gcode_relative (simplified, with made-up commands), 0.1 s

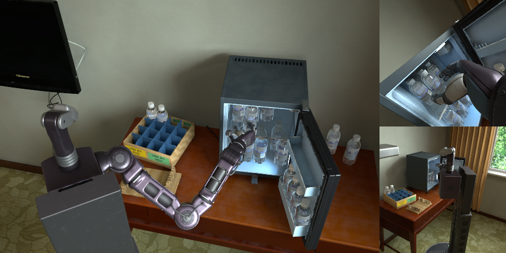R 77 -679 393, 95 -25 -18, -26 -97 0, 42, tips 13 12 105, 20 66 105, 5 67 105, -9 34 55, -18 33 50. Base. Camera -906 -26 1425, 69 -30 -66, -42 -91 -3

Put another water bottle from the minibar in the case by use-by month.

G91 G1 X-4.4 Y-6.2 Z2.1 A-0.1 B0.2 C-0.3 S41.5
